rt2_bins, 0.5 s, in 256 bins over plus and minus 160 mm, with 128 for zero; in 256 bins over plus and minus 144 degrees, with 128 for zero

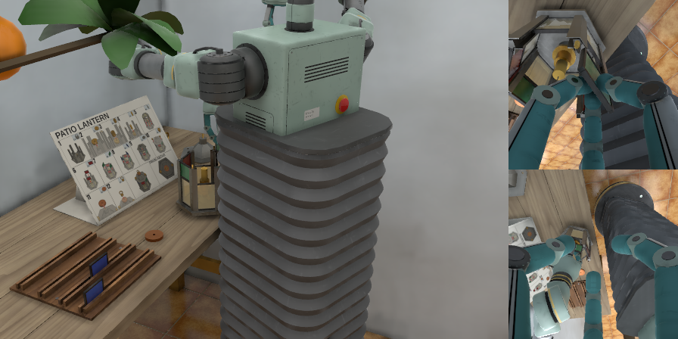R 342 -239 508, 0 0 -100, -95 32 0, 44, tips 0 -30 147, 26 15 147, -26 15 146. L 379 -43 205, -7 -1 -100, -5 -100 1, 1, tips 0 13 146, 5 -4 146, -5 -4 146. Base. Camera -863 939 854, 67 -61 -43, -67 -74 1

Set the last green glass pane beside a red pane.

0 128 128 128 128 128 128 176 128 128 128 128 128 128 128 128 128 128 127 121 128 126 128 221 128 128 128 128 128 128 128 128 128 128 128 128
